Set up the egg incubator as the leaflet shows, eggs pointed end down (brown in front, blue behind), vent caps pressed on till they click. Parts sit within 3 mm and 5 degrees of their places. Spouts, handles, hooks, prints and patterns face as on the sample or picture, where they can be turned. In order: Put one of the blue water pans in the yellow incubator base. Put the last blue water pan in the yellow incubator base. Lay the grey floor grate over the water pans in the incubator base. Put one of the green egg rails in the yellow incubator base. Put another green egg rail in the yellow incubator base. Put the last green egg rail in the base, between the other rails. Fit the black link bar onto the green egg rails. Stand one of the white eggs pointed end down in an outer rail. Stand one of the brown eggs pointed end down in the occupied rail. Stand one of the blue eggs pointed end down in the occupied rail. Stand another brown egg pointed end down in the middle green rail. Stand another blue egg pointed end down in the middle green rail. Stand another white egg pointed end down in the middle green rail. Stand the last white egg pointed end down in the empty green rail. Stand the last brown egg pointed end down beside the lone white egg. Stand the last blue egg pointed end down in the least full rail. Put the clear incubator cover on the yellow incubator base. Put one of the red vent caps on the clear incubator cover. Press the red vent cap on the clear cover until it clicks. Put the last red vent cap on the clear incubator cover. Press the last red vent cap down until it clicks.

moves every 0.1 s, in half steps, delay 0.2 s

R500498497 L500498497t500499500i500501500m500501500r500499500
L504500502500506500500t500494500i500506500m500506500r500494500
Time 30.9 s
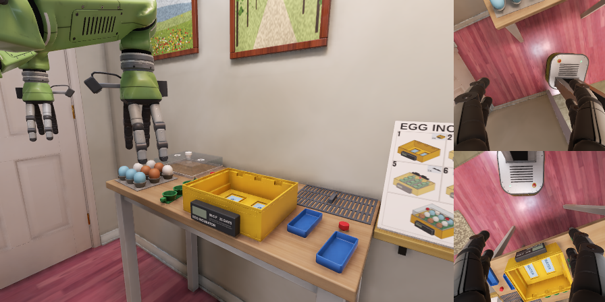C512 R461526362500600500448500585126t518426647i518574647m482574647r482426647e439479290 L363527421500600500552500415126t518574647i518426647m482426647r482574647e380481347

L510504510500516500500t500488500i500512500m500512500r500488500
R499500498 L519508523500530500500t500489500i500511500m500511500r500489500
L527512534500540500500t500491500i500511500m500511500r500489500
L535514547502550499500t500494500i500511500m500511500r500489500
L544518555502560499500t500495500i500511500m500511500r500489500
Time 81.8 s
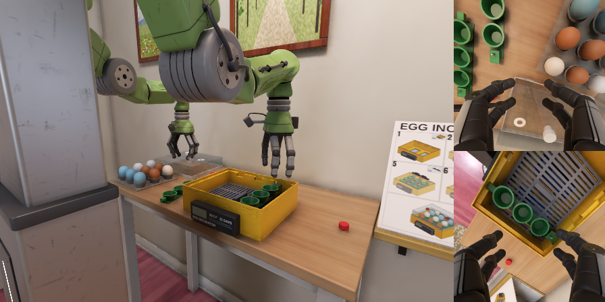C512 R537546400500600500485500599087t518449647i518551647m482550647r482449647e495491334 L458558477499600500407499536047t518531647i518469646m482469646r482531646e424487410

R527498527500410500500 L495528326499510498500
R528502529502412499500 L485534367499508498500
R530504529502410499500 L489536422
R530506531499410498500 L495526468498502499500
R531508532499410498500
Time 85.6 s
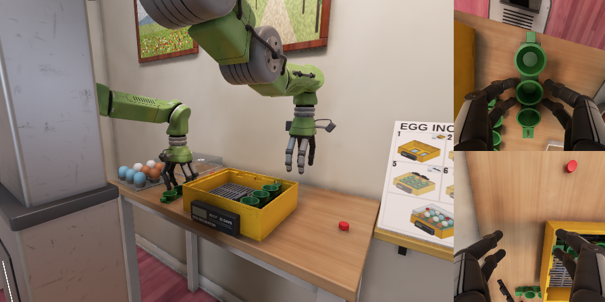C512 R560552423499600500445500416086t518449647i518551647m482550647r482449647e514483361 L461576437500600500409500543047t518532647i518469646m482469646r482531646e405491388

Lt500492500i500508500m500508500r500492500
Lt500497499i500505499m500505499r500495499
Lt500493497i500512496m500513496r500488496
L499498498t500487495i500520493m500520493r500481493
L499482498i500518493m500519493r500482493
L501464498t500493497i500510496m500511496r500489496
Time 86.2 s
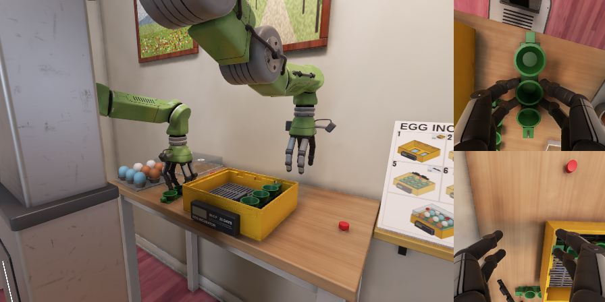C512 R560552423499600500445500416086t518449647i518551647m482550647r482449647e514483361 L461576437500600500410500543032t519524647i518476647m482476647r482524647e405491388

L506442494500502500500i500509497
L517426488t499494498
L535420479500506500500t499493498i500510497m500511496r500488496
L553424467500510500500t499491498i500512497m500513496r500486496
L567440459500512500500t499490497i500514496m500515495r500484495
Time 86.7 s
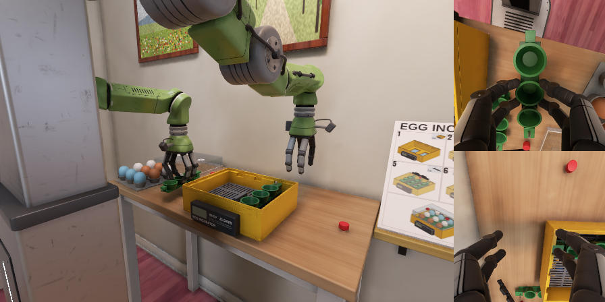C512 R560552423499600500445500416086t518449647i518551647m482550647r482449647e514483361 L463565436500600500410500543029t519522645i518478645m482477646r482523646e404488388

L578452453500512500500t499489496i500515495m500516494r500483494
L583466450498514501500
L587474448498514499500
L581494450498514499500
L574512454499512498500
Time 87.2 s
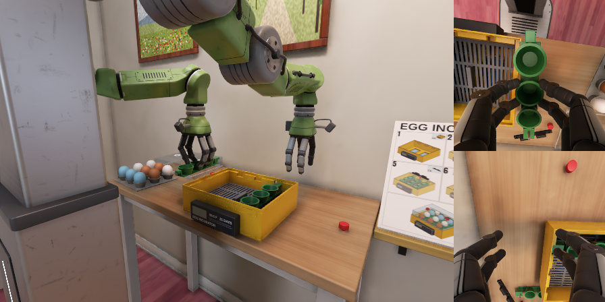C512 R560552423499600500445500416086t518449647i518551647m482550647r482449647e514483361 L480550425499600501415499552028t519522645i518478645m482477645r482522645e409486397

L551530468499508498500
L526538484499504498500
L506528494
hold
L498500501t499493498i500512496m500514496r500487496
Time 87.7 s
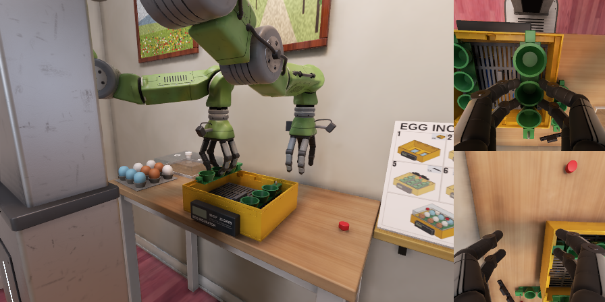C512 R560552422499600500445500416086t518449647i518551647m482550647r482449647e514483361 L497554416500600501420499560028t519522645i518478645m482477645r482522645e421490401

Lt499495498i500509497m500511497r500490497
R499504498 L498506501
L498506501500502500500
L500506500500504500500m500510497
L500508500
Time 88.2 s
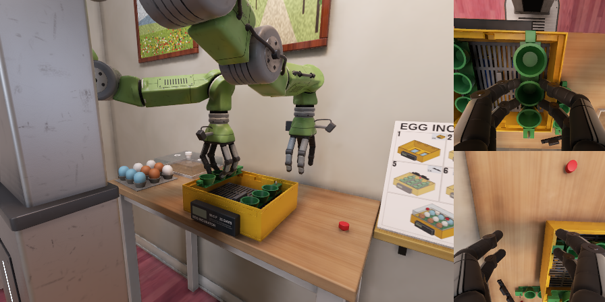C512 R560552422499600500445500416086t518449647i518551647m482550647r482449647e514483361 L497556416500600500420500560029t519522645i518478645m482477645r482523645e421490401

L498514499
L498520499
L498524499
L498522499
L498520499
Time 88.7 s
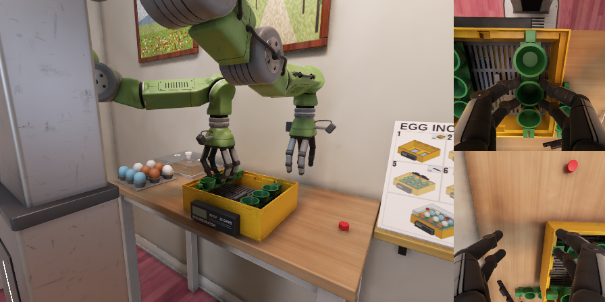C512 R560552422499600500445500416086t518449647i518551647m482550647r482449647e514483361 L497559416500600500421500561029t519523645i518478645m482477645r482523645e421491401

L500516500
L499512498
L498506499
Lt500493498i501510498m501511497r501488497
Lt500492498i501511497m501513496r501486496
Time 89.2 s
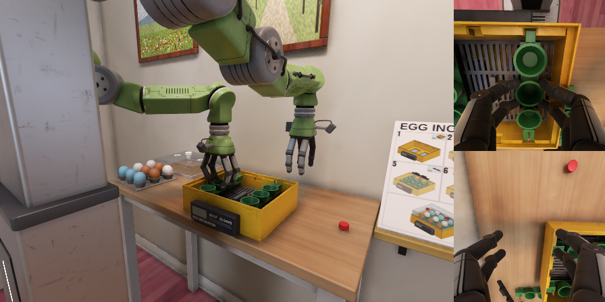C512 R560552422499600500445500416086t518449647i518551647m482550647r482449647e514483361 L497564416500600500421500561028t519522645i518478645m482478645r482523645e422493401

Lt500490497i501514496m501515495r501485495
Lt499492498i500512496m500513496r500487496
Lt500497499i500504499m500505499r500495499
L498502499t500501500i500499500m500499500r500501500
Lt500502500i500498500m500498500r500502500
Lt500502500i500498500m500498500r500502500
Lt500503500i500498500m500498500r500502500
Lt500504500i500496500m500497500r500504500
Lt500503500i500497500m500497500r500503500
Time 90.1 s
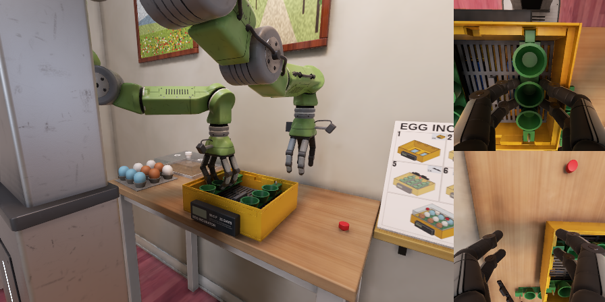C512 R560552422499600500445500416086t518449647i518551647m482550647r482449647e514483361 L497565416500600500421500561031t519524645i518477645m482476645r482524645e421493401

Lt500503501i500496501m500497501r500503501
Lt499503501i500497501m500497501r500503501
L499496498i500497501m500497501
L499480498
L498460501
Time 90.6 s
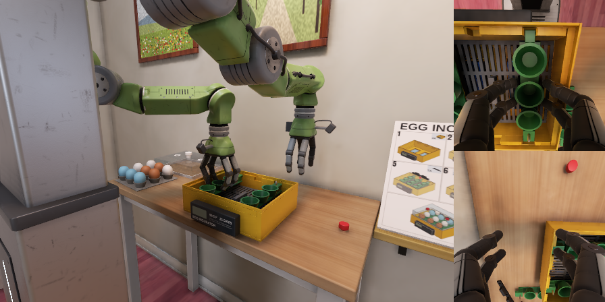C512 R560552422499600500445500416086t518449647i518551647m482550647r482449647e514483361 L497565416500600500421500561042t519529646i518471646m482471646r482529646e421493401

L492440515500506500500t500501500i500499500r500501500
L483428534500512500500t500499500i500502500m500502500r500498500
L474442564500522500500t500493500i500508500m500508500r500493500
R496498501 L464468588501532502500t500497500i500502500m500501500r500499500
R481500506 L459488605501536502500t500495499i500508498m500508498r500492498
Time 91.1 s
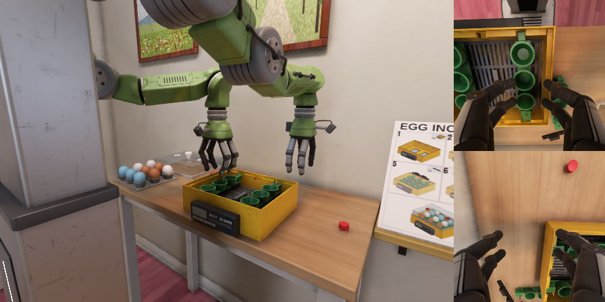C512 R560552422499600500445500416086t518449647i518551647m482550647r482449647e514483361 L495552421501600500425501566042t518529646i518471646m482471646r482529646e420490401

R462500514 L457498607501538502500t500498500i500503500m500503500r500497500
R439496525 L457504607502538501500t500496501i500504501m500504501r500496501e516486512
R417492536 L457504607502538501500t500497501i500503501m500503501r500498501
R402490542 L455504608502538499500t500496500m500503500r500496500
R396490544 L456504610502538499500t500495499i500508498m500508498r500492498
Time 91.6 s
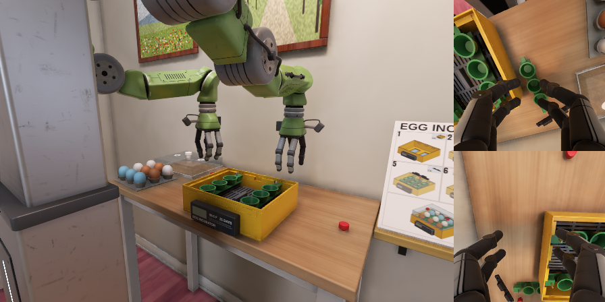C512 R551552427500600500445500416086t518449647i518551647m482550647r482449647e512483361 L485550448500600499450501586028t518522647i518478647m482478647r482522646e422486402

R395488547 L456504610502538501500t500498500i500501500m500502500r500499500
R395490547 L458504609502538501500r500500501
R395492547 L458504609502538501500m500498501r500502501
R394496545 L458504609502538499500
R394502545 L457504607502538499500
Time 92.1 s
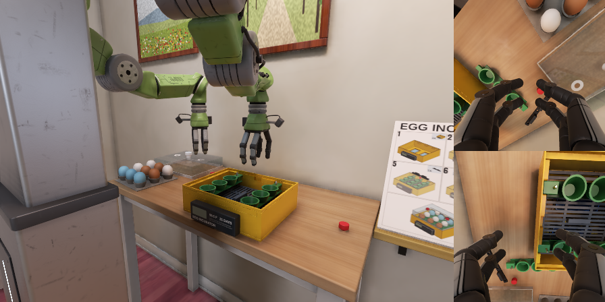C512 R524549439500600500445500416086t518449647i518551647m482550647r482449647e506484363 L474551476500600499481501598021t518519647i518482646m482482646r482519647e428484412

R394510545 L457502607502538501500
R398522544 L458502603502538501500
R406538541 L461502600502536501500
R426560531 L468500581502530499500
R448578522 L477498561502522499500
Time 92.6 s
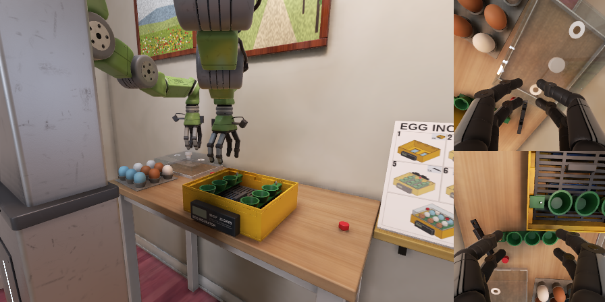C512 R498553451500600499445500417086t518449647i518551647m482550647r482449647e499484373 L463552503500600499515501599022t518519647i518481647m482482647r482519647e433481431

R473578508 L487498531502512501500
R492562500 L497498509
R501536496
R503512495502500499500 L501496496502500499500
hold
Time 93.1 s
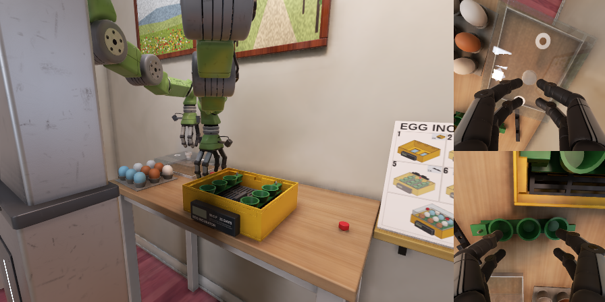C512 R488570455500600499445499416086t518449647i518551647m482550647r482449647e495488380 L459553515500600499528501596022t518519647i518481647m482482647r482519647e434478442

hold
hold
hold
L501496498
R501496498 L503494495
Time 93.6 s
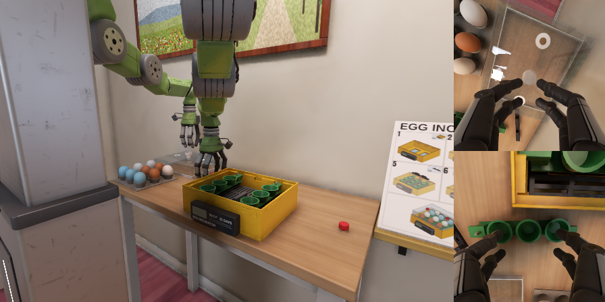C512 R488571455500600500445500416086t518449647i518551647m482550647r482449647e495489380 L459552515500600500528500596022t518519647i518481647m482482647r482519647e434478442

R501494498 L503494495
hold
R501498498
hold
R501502498
R498510499
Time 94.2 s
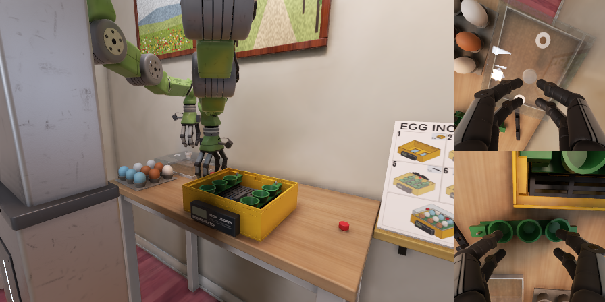C512 R488570455500600500445500416086t518449647i518551647m482550647r482449647e495489380 L459552515500600500528500596022t518519647i518481647m482482647r482519647e434478442

R496520501
R498526501
R499528498
R501522498
R499514496
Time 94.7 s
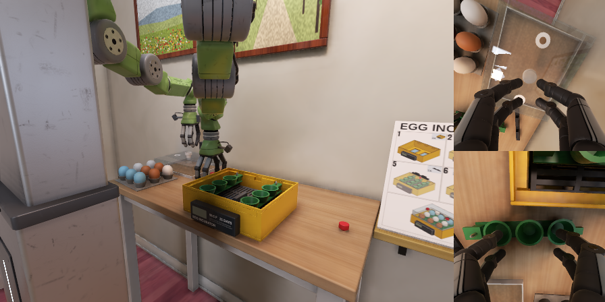C512 R488575456500600500445500416086t518449647i518551647m482550647r482449647e495489382 L459552515500600500528500596022t518519647i518481647m482482647r482519647e434478442

R501506498
hold
hold
Rt500503500i500498500m500498500r500502500
Rt500509500i500492500m500492500r500508500
Rt500512500i500488500m500489500r500511500
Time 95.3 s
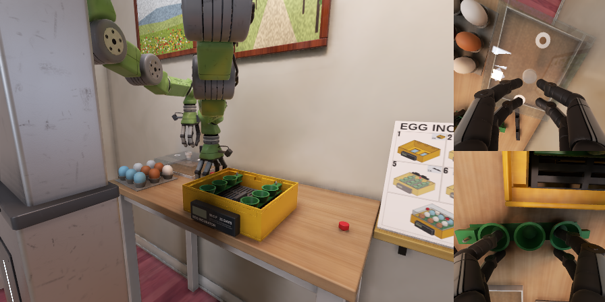C512 R488578456500600500445500416086t518449647i518551647m482550647r482449647e495490383 L459552515500600500528500596022t518519647i518481647m482482647r482519647e434478442

Rt500501500i500496500m500497500r500503500
Rt500508499i500485499m500486499r500514499
Rt500519497i500470495m500474495r500527495
R499496496t500526495i500463492m500466492r500534492
R499478496t500523496i500468494m500480495r500520495
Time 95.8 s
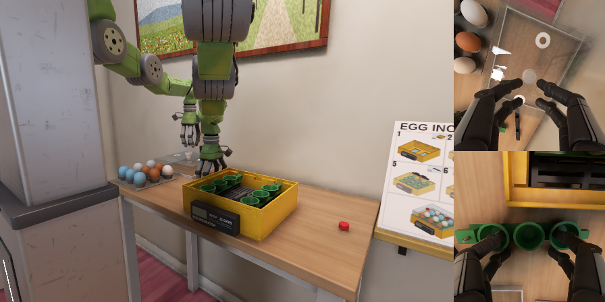C512 R488578456500600500445500416072t518456647i518544647m482537646r482463646e495490383 L459552515500600500528500596022t518519647i518481647m482482647r482519647e434478442

R499456498t500525496m500492498r500507498
R502428499t500519498i500476496m500507503r500493503
R502408493t500515498i500481497m500513504r500487504
R508398479500502500500t500512499i500484498m500515504r500485504e506474471
R516404457t500510500i500486499m500512503r500488503e509474455
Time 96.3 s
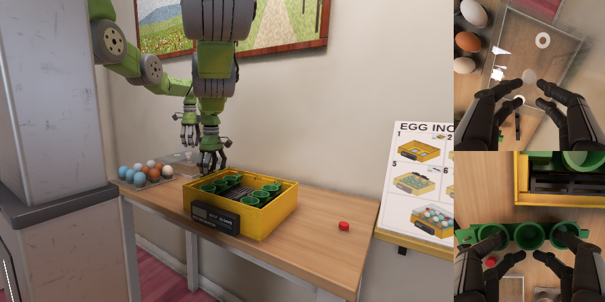C512 R488567455500600500445500416070t518457647i518544647m482515642r482484642e495489380 L459552515500600500528500596022t518519647i518481647m482482647r482519647e434478442

R529424431498502501500t500509500i500488500m500509502r500491502
R537450409498504501500t500508500i500489500m500507501r500493501
R544474397t500507499i500490499m500506500r500495500
R545490392498504499500t500506499i500490499r500496500
R544502390498504499500t500508499i500488499m500501500r500499500
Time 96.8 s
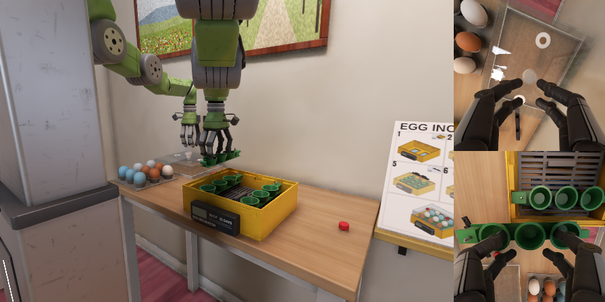C512 R494548440500600501443501418072t518458647i518545647m482532646r482468646e498485365 L459552515500600500528500596022t518519647i518481647m482482647r482519647e434478442

R545510392498504499500t500511499i500484498m500495499r500505499
R544520399498504501500t500513499i500481498m500492499r500508499 L499498498
R537532409i500482498
R525544438499502498500t500511499i500484499m500498500r500502500
R512546469499502498500t500509499i500486499m500503500r500497500e495518476
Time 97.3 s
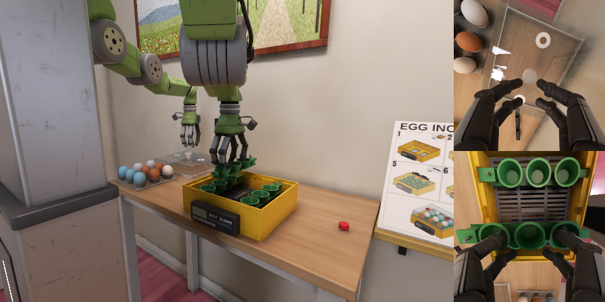C512 R505550414499600501440500420071t518458647i518545647m482529645r482471645e499485339 L459552515500600500528500596022t518519647i518481647m482482647r482519647e434478442

R503532489t500508500i500488500m500505501r500494501e498518494 Le501494502
R501512496t500507500i500489500m500506501r500494501
Rt500506500i500490500m500505501r500495501
Rt500507499i500489499m500502500r500498500
Rt500510499i500485499m500497500r500503500
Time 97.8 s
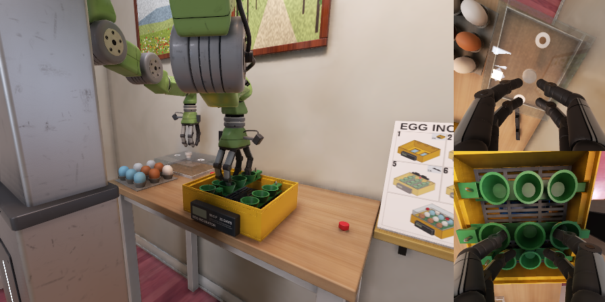C512 R508558408500600500440500420072t518458647i518545647m482532646r482467646e498488331 L459552515500600500528500596022t518519647i518481647m482482647r482519647e434477442

Rt500512499i500482498m500493499r500507499
hold
Rt500511499i500483498m500497499r500503499
Rt500509499i500486499m500502500r500498500
Rt500508499i500488499m500505500r500495500
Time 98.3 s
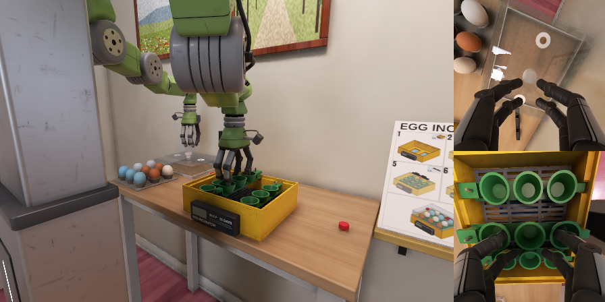C512 R508558408500600500440500420071t518458647i518545647m482528646r482472646e498488331 L459552515500600500528500596022t518519647i518481647m482482647r482519647e434477442

Rt500507499i500489499m500506501r500494501
R499498496t500506500i500490500m500505501r500495501
R499504496t500507499i500489499m500502500r500498500
R499514498t500510499i500486499m500497500r500503500
R502522499t500512499i500482498m500493499r500507499
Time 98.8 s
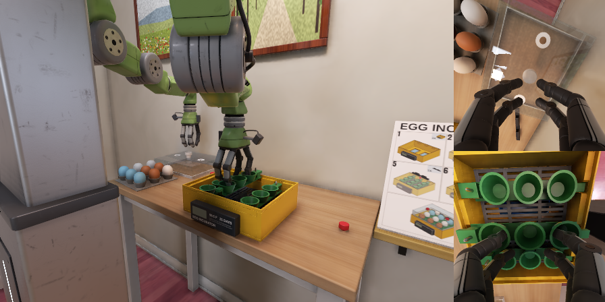C512 R508558408500600500440500420072t518457647i518545647m482534646r482466646e498488331 L459552515500600500528500596022t518519647i518481647m482482647r482519647e434477442

R502526499
R499526498t500511499i500484498m500497499r500503499
R499520498t500509499i500486499m500502500r500498500
R499512496t500508500i500488500m500505501r500495501
Rt500507499i500489499m500506501r500494501
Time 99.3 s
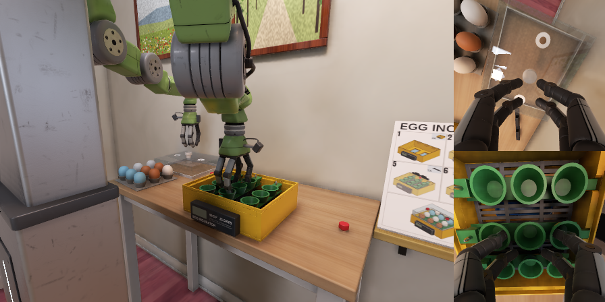C512 R508564408500600500440500420071t518458647i518545647m482528645r482472645e498490332 L459552515500600500528500596022t518519647i518481647m482482647r482519647e434477442

Rt500506500i500490500r500495501
R499500498r500498500
Rt500509499i500486499m500498500r500502500
Rt500505500i500493500m500498500r500502500
Rt500500499i500501500m500499500r500501500
Rt500499500m500502500r500498500
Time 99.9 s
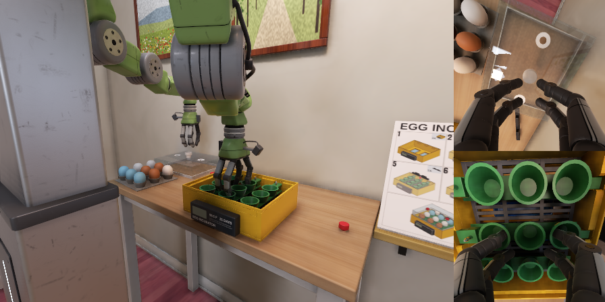C512 R508565408500600500440500420071t518458647i518545647m482533646r482467646e498490332 L459552515500600500528500596022t518519647i518481647m482482647r482519647e434477442

Rt500498500i500502500m500503500r500497500
Rt500498500i500502500m500504500r500496500
Rt500497500i500503500m500504500r500496500
Rt500493500i500508500m500513500r500487500
Rt500495500i500506500m500514500r500486500
Rt500498500i500502500m500511500
Ri500498500
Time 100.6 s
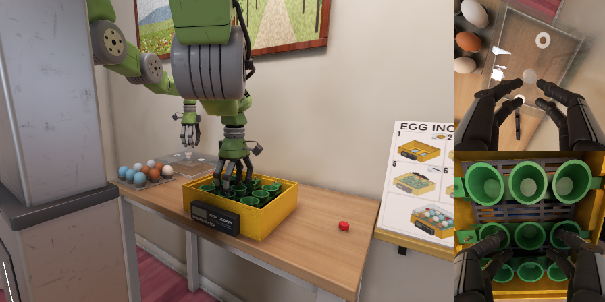C512 R508565408500600500440500420082t518452647i518550647m482539646r482461646e498490332 L459552515500600500528500596022t518519647i518481647m482482647r482519647e434477442

R499492498i500497499 L508500493
R499480498 L523504487
R504466499500502500500 L542510475
R510452497500504500500 L560516465
R528450504500516500500t500506500i500494500m500494500r500506500 L575520458
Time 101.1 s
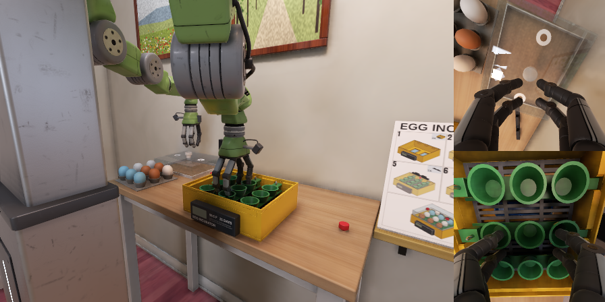C512 R508563408500600500440500420084t518450647i518550646m482549646r482450646e498490332 L461552514500600500528500596022t518519647i518481647m482482647r482519647e435477442

R555456517500532500500t500511500i500489500m500488500r500512500 L584522453
R581468526500544500500t500511499i500487500m500488500r500513500 L589522454
R599480529500548500500i500488500m500488500r500512500 L590522454
R605490516499552498500t500507500i500488500m500488500r500512500 L590522454
R603496494499552498500t500510500i500488500m500488500r500512500 L588522452
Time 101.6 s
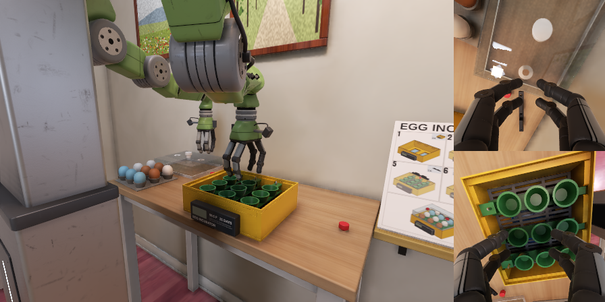C512 R518552411500600501425500434065t518460647i518541646m482540646r482460646e498488336 L480558503500600500528500596022t518519647i518481647m482482647r482519647e442480438

R597498475499552498500t500511500i500489500m500490500r500510500 L584524452
R594500465499552498500t500510500i500495500m500495500r500505500 L578526455
R591500462499552498500t500504500i500496500m500497500r500503500 L564532464
R588500461499552498500i500497500m500497500r500503500 L543536476
R583500456499552498500t500505498i500489497m500489497r500511497e523498514 L521530487
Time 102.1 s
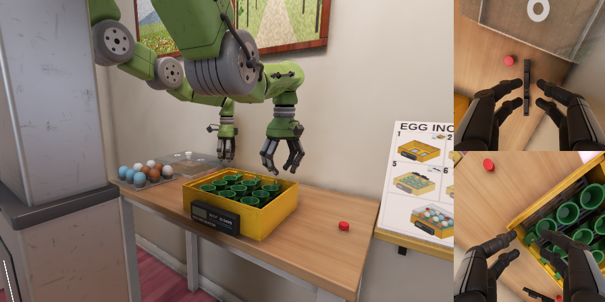C512 R545551409500600500403500475035t518474646i518525646m482525646r482475646e502489345 L503564492499600500528500596022t518519647i518481647m482482647r482519647e453482437

R577498451499554498500t500502500i500498500m500497500r500503500e522496510
R562498443499554498500t500500501i500502501m500502501r500498501
R544498432499552498500
R530500432499548498500
R526498442499544498500m500502500r500498500
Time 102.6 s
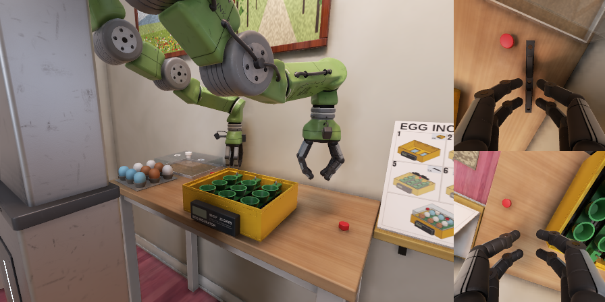C512 R566551398500600500403499523027t518477646i518520646m482520646r482480646e507489348 L510570489500600500528500596022t518519647i518481647m482482647r482519647e457482437

R525500457498538501500i500501500
R523500472498530501500
R516500485499520498500
R508498493499508498500
hold
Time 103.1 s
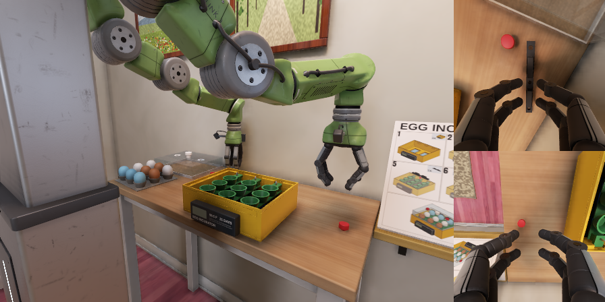C512 R574552384500600500418499557031t518476647i518523647m482523647r482476647e507490346 L509570489500600500528500596022t518519647i518481647m482482647r482519647e457482437

hold
hold
hold
L498500499
R496500501 L496500499
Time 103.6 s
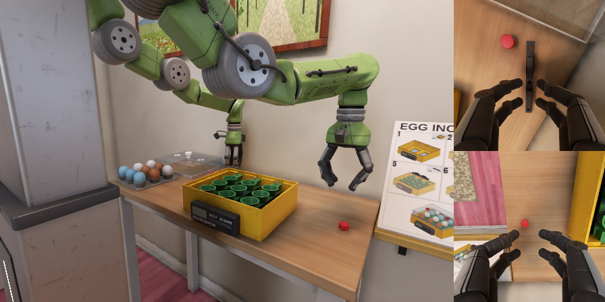C512 R575551383500600500420500560031t518476647i518523647m482524647r482476647e507490346 L509570489500600500528500596022t518519647i518481647m482482647r482519647e457482437

hold
hold
hold
L496510499
L496522501
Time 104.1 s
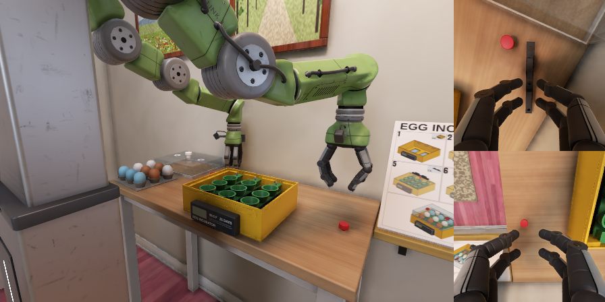C512 R575552384500600500420500560031t518476647i518523647m482524647r482476647e507490346 L509570489500600500528500596022t518519647i518481647m482482647r482519647e457482437

L496528501
L498526499
L498520499
L498514499
L498506499
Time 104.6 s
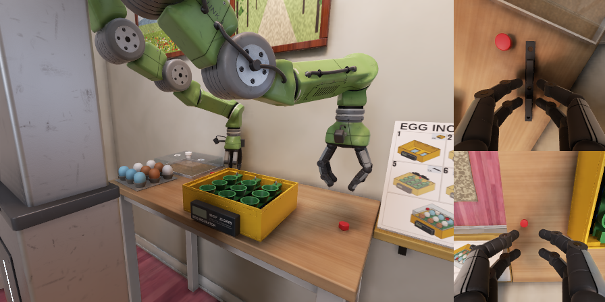C512 R575552384500600500420500560031t518476647i518523647m482524647r482476647e507490346 L509576489500600500528500596022t518519647i518481647m482482647r482519647e458483439

hold
hold
Lt500497500i500503500m500503500r500497500
Lt500495500i500505500m500505500r500495500
Lt500495500i500505500m500505500r500495500
Lt500495500i500505500m500505500r500495500
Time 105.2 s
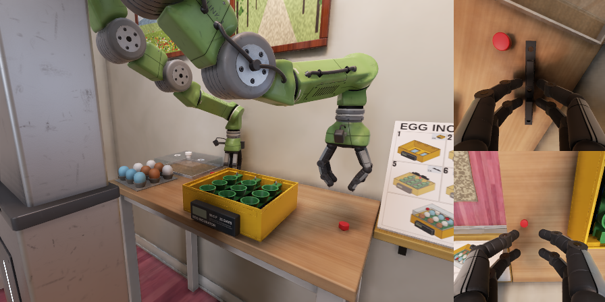C512 R575552384500600500420500560031t518476647i518523647m482524647r482476647e507490346 L509578489500600500528500596021t518518647i518481647m482482647r482519647e459483439

Lt500495500i500505500m500505500r500495500
Lt500495500i500505500m500505500r500495500
Lt500497498i500504498m500505498r500496498
Lt500491496i500514494m500514494r500487494
Lt500485492i500522488m500522488r500478489
